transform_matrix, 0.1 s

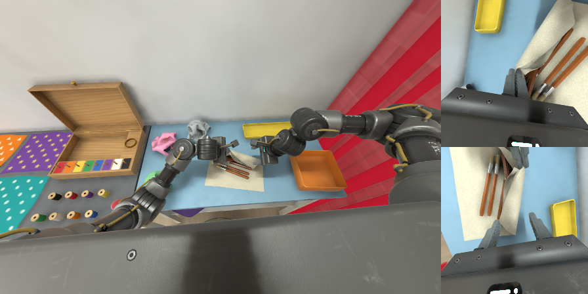R 438 -192 105, 32 29 -90, 95 -2 33, 60. L 496 -70 72, 44 -42 -79, -87 2 -49, 2. Base. Head -5 57. Camera 120 -6 688, 54 -5 -84, -9 -100 0
right matrix: -0.077 0.945 0.318 0.438 0.957 -0.019 0.289 -0.192 0.279 0.326 -0.903 0.105; gripper: 0.060
left matrix: -0.226 -0.869 0.440 0.496 -0.908 0.024 -0.419 -0.070 0.354 -0.494 -0.794 0.072; gripper: 0.002
base: 0.000 0.000 0.000
head: -0.086 0.995

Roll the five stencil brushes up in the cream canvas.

right matrix: -0.051 0.964 0.261 0.435 0.966 -0.019 0.259 -0.200 0.255 0.266 -0.930 0.110
left matrix: -0.217 -0.882 0.419 0.509 -0.908 0.025 -0.417 -0.073 0.357 -0.471 -0.806 0.073; gripper: 0.003
head: -0.083 0.996
